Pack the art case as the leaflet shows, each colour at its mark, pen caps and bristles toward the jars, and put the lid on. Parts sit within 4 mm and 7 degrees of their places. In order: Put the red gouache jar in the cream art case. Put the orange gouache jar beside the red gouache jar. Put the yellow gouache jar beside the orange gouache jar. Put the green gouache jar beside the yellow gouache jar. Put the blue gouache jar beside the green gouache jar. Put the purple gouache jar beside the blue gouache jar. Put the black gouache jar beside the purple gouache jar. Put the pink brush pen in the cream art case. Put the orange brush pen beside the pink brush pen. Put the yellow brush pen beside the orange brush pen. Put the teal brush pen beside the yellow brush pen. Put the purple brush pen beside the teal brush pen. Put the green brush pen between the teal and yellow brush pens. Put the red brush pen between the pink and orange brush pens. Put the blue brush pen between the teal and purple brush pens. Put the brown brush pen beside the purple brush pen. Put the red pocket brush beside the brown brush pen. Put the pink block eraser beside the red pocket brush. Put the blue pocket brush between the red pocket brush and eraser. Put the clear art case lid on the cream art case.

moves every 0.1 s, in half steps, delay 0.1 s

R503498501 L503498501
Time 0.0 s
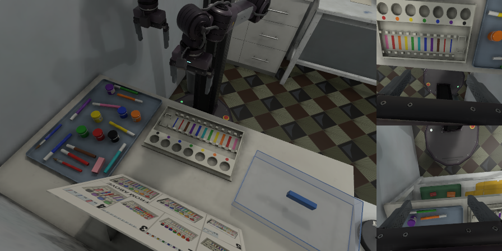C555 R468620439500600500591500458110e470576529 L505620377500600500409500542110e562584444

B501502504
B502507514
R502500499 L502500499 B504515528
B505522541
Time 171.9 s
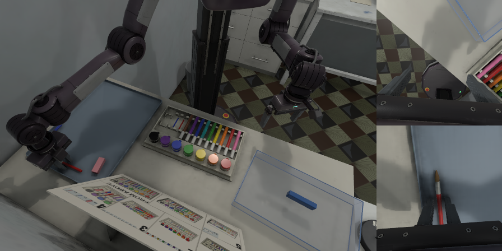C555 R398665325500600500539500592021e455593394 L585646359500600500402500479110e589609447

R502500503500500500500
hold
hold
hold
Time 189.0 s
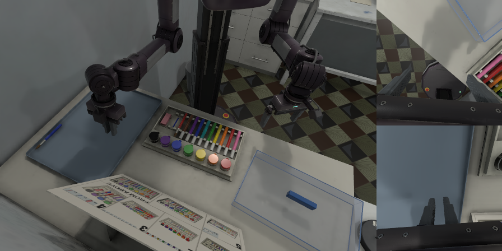C555 R433651350489598483589502454016e485610434 L585646359500600500402500479110e589609447

R429496517490596487500
R435498520490596487500
R439498519490596487500
R439498517490596487500e460488455
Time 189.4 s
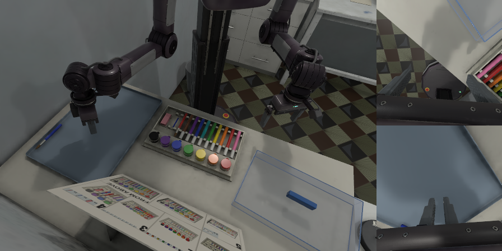C555 R417651353487598485534490406016e480610425 L585646359500600500402500479110e589609447

R439500512492596486500e454484450
R439502509496596485500e454482457
R442502510498596484500e453480466
R445502510499594483500e450478465
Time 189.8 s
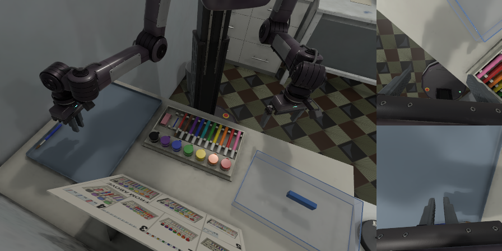C555 R404651355489599490460486409016e470607416 L585646359500600500402500479110e589609447

R447502510502596483500e449474461
R446502509503598485500e450466455
R445502504503598488500e454460444
R442502500503596490500e457450432
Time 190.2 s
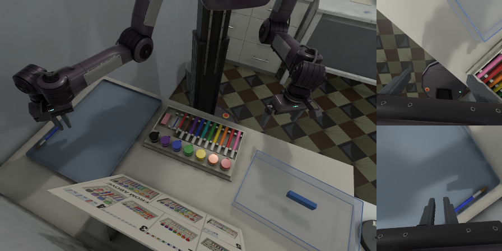C555 R391653356496600497408496461016e459601407 L585646359500600500402500479110e589609447

R438502498502594493500e458436423
R442502497502584496500e462432431
R454504496502566499500
R466506496501546502500
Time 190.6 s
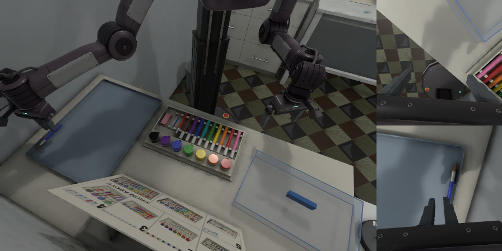C555 R378654355502600500404501527016e450588393 L585646359500600500402500479110e589609447

R480506498500526503500
R493502501500512503500
hold
hold
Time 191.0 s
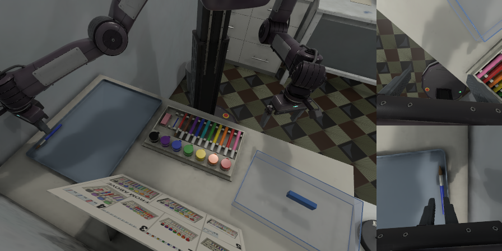C555 R374655354501600500410501544016e446581388 L585646359500600500402500479110e589609447

hold
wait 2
R504496505
hold
hold
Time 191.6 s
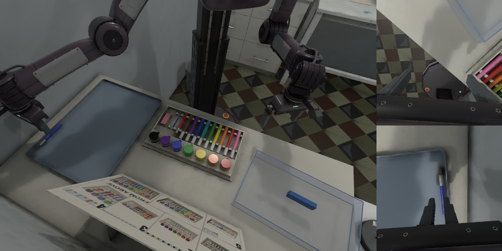C555 R374655355500600500410500544016e446581388 L585646359500600500402500479110e589609447

hold
R503502500
R503506500
R504512502
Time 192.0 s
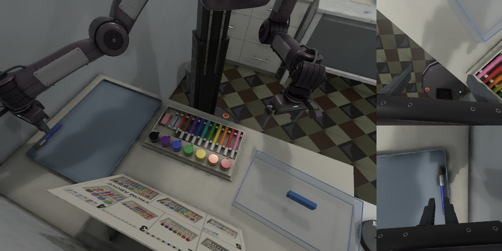C555 R374656354500600500410500544016e446581388 L585646359500600500402500479110e589609447

R504520502
R504524502
R503524500498498501500
R501518502
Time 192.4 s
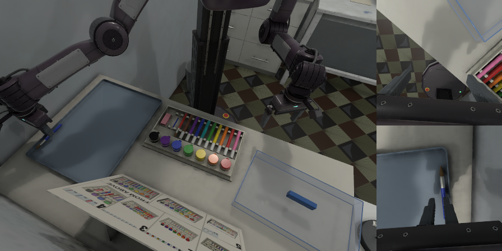C555 R374661354500600500410500544016e446581388 L585646359500600500402500479110e589609447

R502514503
R502506503
R502502503
R504502502
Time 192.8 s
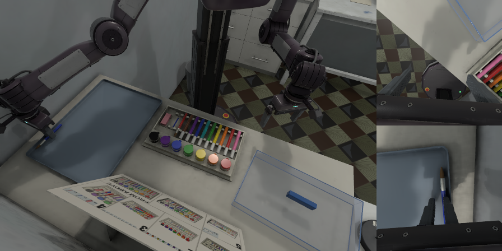C555 R374664354500600500410500543016e446582388 L585646359500600500402500479110e589609447

R507502499
R512502499
R513502497
R513502497
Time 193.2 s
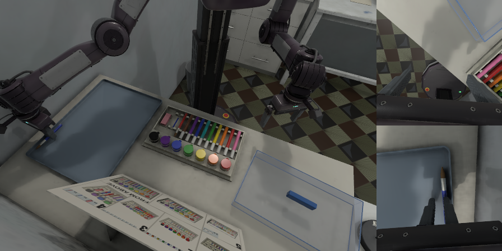C555 R375664354500600500410500543016e447582388 L585646359500600500402500479110e589609447

R515502496
R513502497
R510502500
R506498501
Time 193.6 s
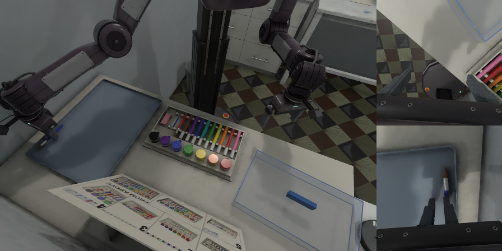C555 R377664353500600500410500543016e448583388 L585646359500600500402500479110e589609447

R504492502
R502480503
R502468503500498500500
R502464503500488500500
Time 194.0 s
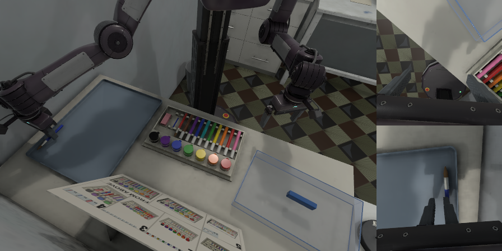C555 R378661353500600500410500543016e449583388 L585646359500600500402500479110e589609447

R502468503500472500497
R501478504500450500507
R498486504500430500500
R498492504500414500500
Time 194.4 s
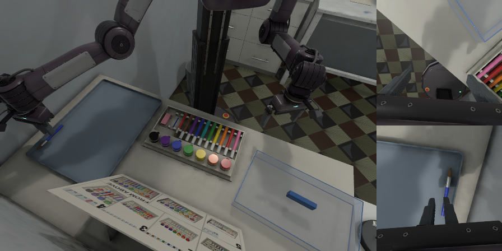C555 R377656353500600500401500515016e449585389 L585646359500600500402500479110e589609447

R500496503500402500500
R500498503500398500500
R500496503499398498500
R498496504499400498500
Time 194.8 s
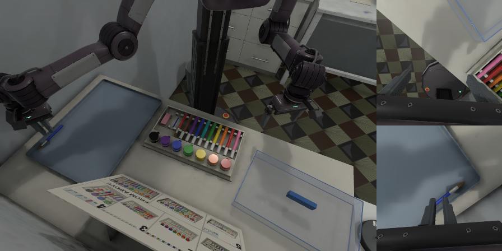C555 R377655353500600501418500443013e450590395 L585646359500600500402500479110e589609447

R498498504498400501500
R500498503498398501500
R498498501500398500500
R497498502500400500500
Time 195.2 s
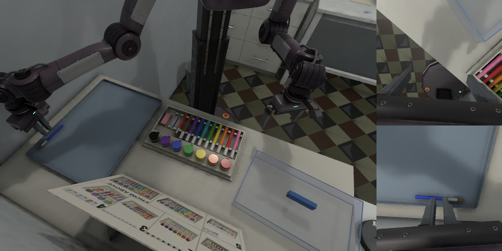C555 R376655353500600500482500402013e451593401 L585646359500600500402500479110e589609447

R497498502499400498500
R498498504499398498500
R498496504500400500500
R497498502498414501500
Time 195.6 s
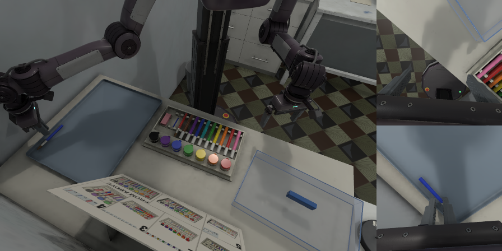C555 R375655353500600501557500418013e450594404 L585646359500600500402500479110e589609447

R494498502498428501500
R495498504500450500500
R495496504500470500500
R498496501500486500500
